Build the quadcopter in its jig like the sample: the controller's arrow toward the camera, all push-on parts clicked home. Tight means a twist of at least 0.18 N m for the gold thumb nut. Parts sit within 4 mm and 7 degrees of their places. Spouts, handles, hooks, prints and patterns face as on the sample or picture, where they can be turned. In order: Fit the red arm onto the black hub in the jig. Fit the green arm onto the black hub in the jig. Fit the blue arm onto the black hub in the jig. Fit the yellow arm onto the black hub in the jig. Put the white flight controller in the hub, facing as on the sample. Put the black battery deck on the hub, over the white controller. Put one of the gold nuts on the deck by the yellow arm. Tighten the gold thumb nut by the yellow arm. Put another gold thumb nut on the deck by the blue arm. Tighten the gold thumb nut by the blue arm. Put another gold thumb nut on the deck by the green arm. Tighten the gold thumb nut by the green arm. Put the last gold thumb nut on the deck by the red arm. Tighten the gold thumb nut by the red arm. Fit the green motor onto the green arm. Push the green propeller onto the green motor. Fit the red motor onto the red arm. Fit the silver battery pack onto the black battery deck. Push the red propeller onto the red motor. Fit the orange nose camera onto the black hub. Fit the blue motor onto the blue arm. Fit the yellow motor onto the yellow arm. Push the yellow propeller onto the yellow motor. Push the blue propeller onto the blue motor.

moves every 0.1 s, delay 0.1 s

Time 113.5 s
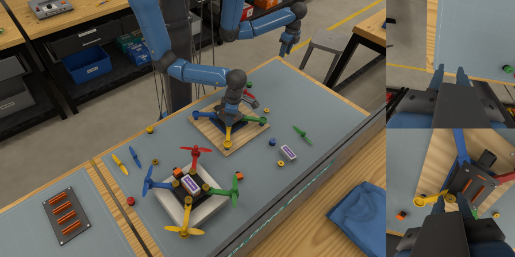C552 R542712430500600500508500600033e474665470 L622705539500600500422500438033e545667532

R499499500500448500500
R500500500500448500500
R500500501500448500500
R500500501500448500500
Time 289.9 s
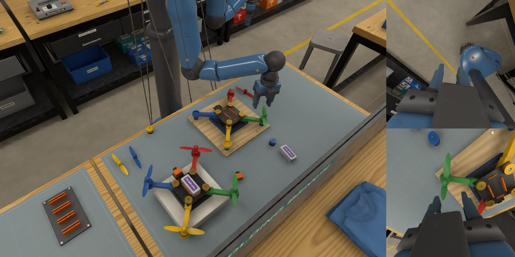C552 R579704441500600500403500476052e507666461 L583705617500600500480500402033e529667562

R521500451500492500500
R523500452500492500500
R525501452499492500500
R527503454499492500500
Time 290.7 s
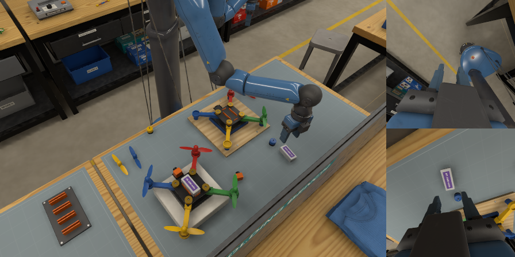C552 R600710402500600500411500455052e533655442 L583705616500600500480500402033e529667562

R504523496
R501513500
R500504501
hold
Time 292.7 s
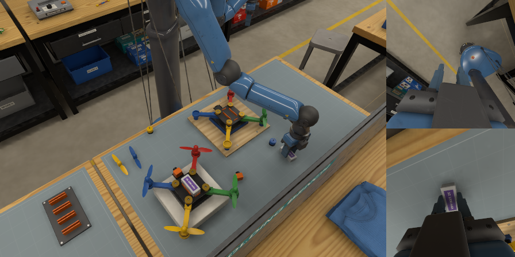C552 R602726399500600500412500453031e534654440 L583705616500600500480500402033e529667562

R499480501500499500500
R496466503500495500500
R492456506500488500500
R487459510500478501500
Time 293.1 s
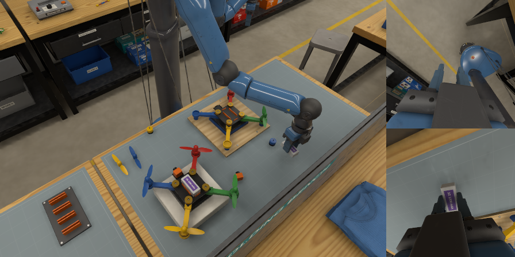C552 R600713400501600500416501445031e531656442 L583705616500600500480500402033e529667562

R482468514500471501500
R480480516500467500500
R479489516500466500500
R479496516500466501500
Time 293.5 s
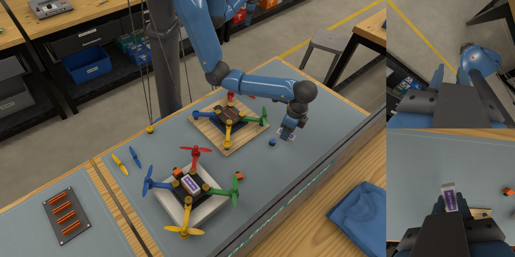C552 R592703407501600500451500413031e524660447 L583705616500600500480500402033e529667562

R479499516500466501500
R479500516500466500500
R480500515500466500500
R480500515500466501500
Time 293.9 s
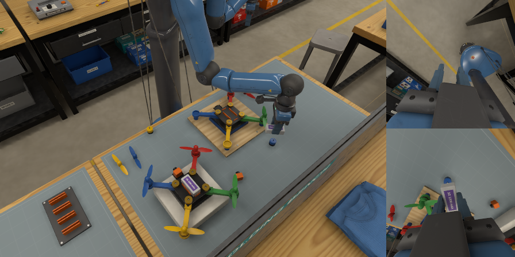C552 R582702413501600500502500400031e515664452 L583705616500600500480500402033e529667562

R479500516500466501500
R479499516500467500500
R480499516500467500500
R480500516500466501500
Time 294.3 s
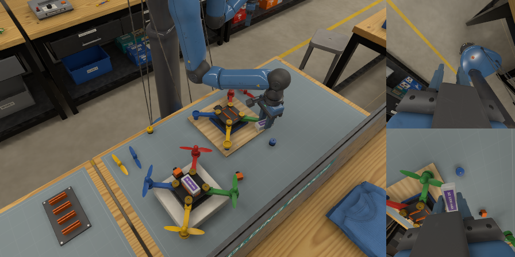C552 R573702420500600500552500414031e506666458 L583705616500600500480500402033e529667562

R480500515500466501500
R480500515500466500500
R479500515501466500500
R479499515500466500500
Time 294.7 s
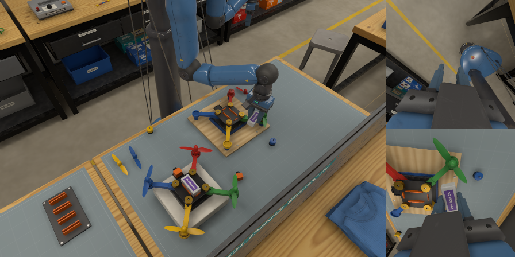C552 R564703427500600500588500452031e497668463 L583705616500600500480500402033e529667562

R480499516500466500500
R480500516500467500500
R480500515500467500500
R480500515500466501500
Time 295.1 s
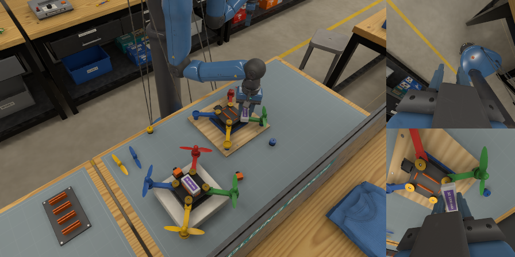C552 R555702434500600500600500502031e486667469 L583705616500600500480500402033e529667562

R480501516500466501500
R480504516500467500500
R481506514500469500500
R485508511500476500500
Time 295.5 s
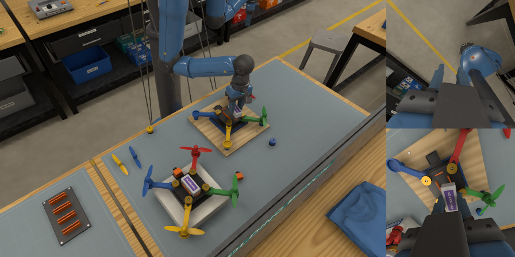C552 R546704441500600499586501550031e476666473 L583705616500600500480500402033e529667562

R491510507501485500500
R496506503501493500500
hold
hold
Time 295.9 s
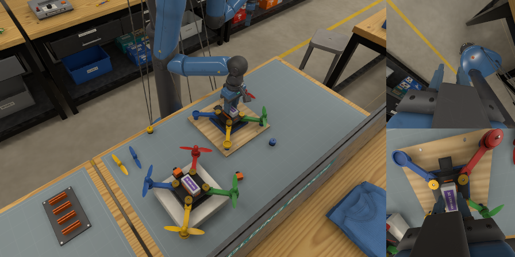C552 R543707442500600500578500562031e472665475 L583705616500600500480500402033e529667562

hold
R500500500
R500502499
R501504499499501500500
R501505499
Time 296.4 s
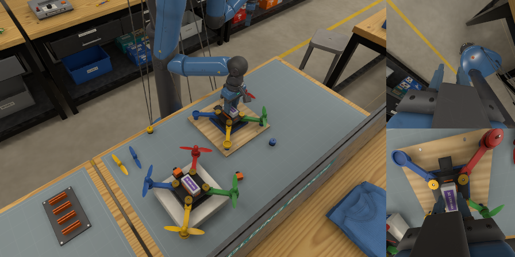C552 R543708442500600500579500562031e472665475 L583705617500600500480500402033e529667562

R500504500
R500503500
R500503500
R500504500
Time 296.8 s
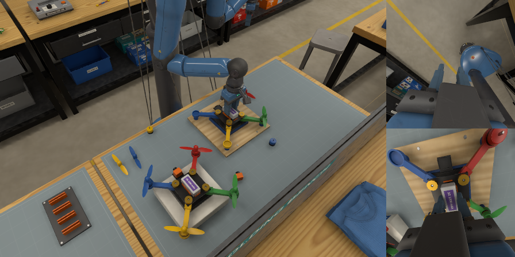C552 R543710442500600499579501561031e472665475 L583705616500600500480500402033e529667562

R500505500
R500505500
hold
hold
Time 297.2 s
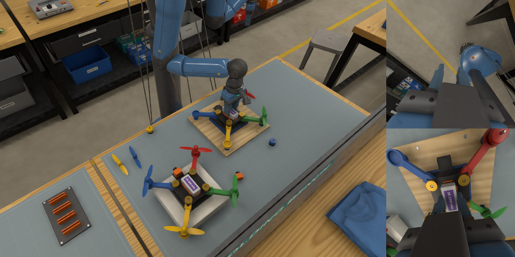C552 R543710442500600499579501561031e472664475 L583705617500600500480500402033e529667562

R500505500
R500507500
R500510500
R500513500
R500512500
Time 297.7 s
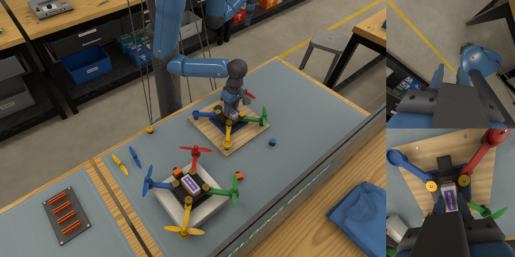C552 R543711442500600499579501561031e472664475 L583705617500600500480500402033e529667562

hold
R500505500
R500501500
R500500500
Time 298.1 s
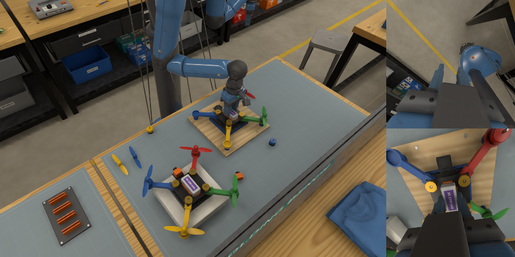C552 R543712442500600499579501561031e472665475 L583705617500600500480500402033e529668562

hold
hold
R500499500
hold
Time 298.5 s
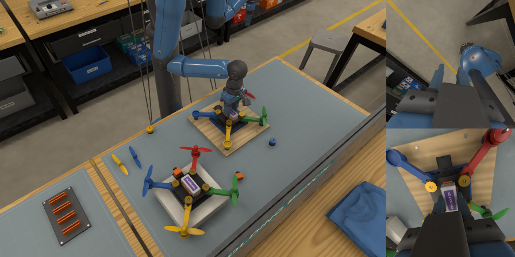C552 R543712442500600499579501561031e472665475 L583705617500600500480500402033e529668562

hold
hold
R500500500500500500512
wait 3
R500499500
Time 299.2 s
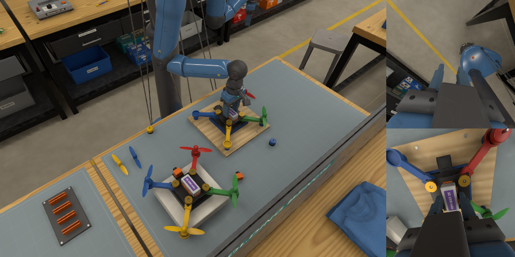C552 R544712442500600499579501561043e472664475 L583705617500600500480500402033e529667562

R500494500
R500487501
R506482513500499500500
R514481527500498500500
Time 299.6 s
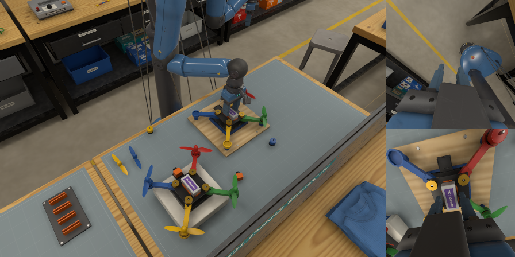C552 R544708443500600499579501561043e472665474 L583705616500600500480500402033e529667562

R519486536501497500500
R522492541501496500500
R523497544500495499500
R523500545501496499500
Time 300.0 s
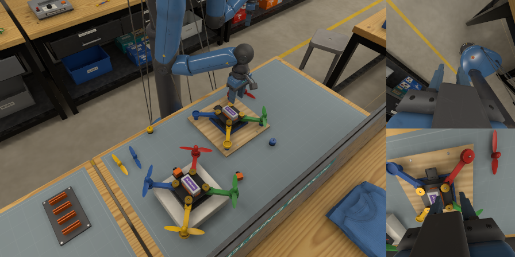C552 R552702459500600499576500565043e476666466 L583705616500600500480500402033e529667562

R523502544501496500500
R522504543501496501500
R521509540501496501500
R520515537501496500500
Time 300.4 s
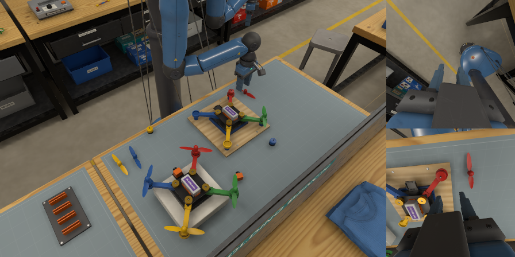C552 R562704479500600499571501570043e488667464 L583705616500600500480500402033e529667562

R516522532501497500500
R512529525500498500500
R508528515
R504521506
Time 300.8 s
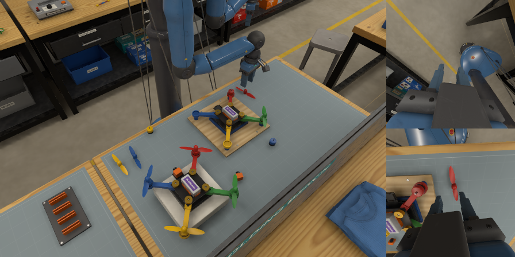C552 R568714491500600499568501573043e494668466 L583705617500600500480500402033e529667562

R501512501
hold
hold
R499500500
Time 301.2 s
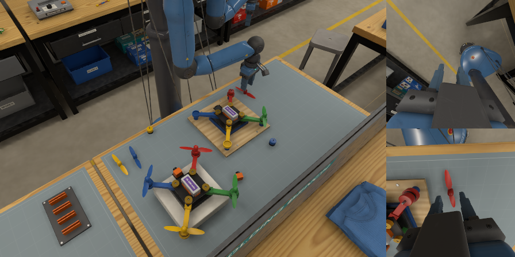C552 R569718492500600499568501573043e494668465 L583705616500600500480500402033e529667562

hold
R500504500
R500510500501500500500
R500515499
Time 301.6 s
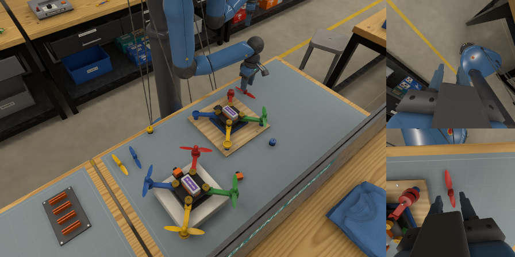C552 R569720492500600499568500573043e494668465 L583705617500600500480500402033e529667562

R500518500
R500516500
R499513500
R500507500
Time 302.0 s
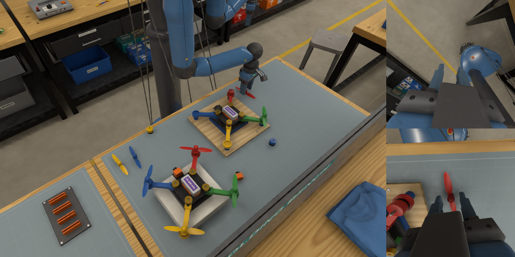C552 R569727492500600500568500573043e493668465 L583705616500600500480500402033e529667562

R500502500
R500500500
hold
R500500500500499500460
R500499500500499500460
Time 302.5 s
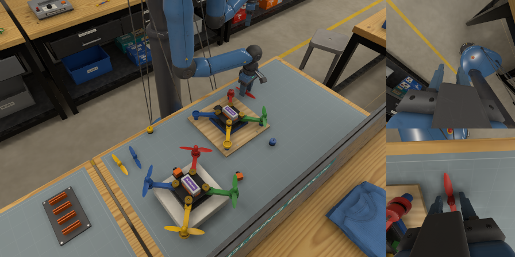C552 R568728492500600500568500573043e493668465 L583705616500600500480500402033e529667562

R500499500500500500460
R500500500500500500463
hold
hold
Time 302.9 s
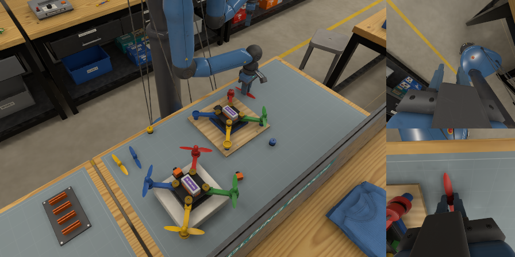C552 R568728492500600500568500574017e493668465 L583705616500600500480500402033e529667562

R500499500
R500493500
R500484500
R497470499500498500500
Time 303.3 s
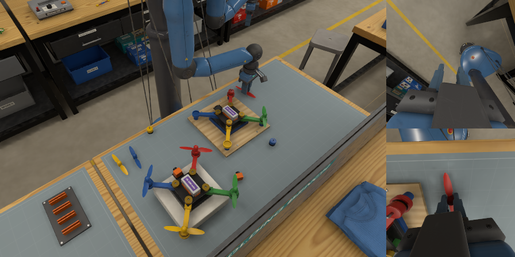C552 R569725492500600500568500574017e493668465 L583705616500600500480500402033e529667562

R493457496500495500500
R484457490500487500500
R474464484500477500500
R466480480500471501500
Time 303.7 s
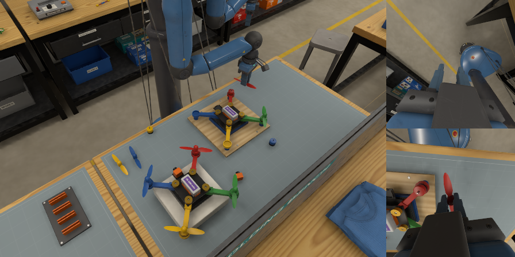C552 R562707488501600501551499586017e488667463 L583705617500600500480500402033e529667562

R462494478499469501500
R469503481499474500500
R480507488500483500500
R491506494500492500500
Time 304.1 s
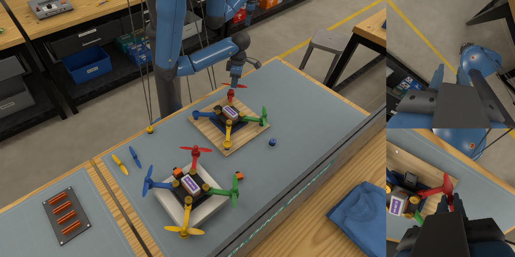C552 R549707480500600500516500599017e473665460 L583705616500600500480500402033e529667562

R498502498
R500500500
hold
hold
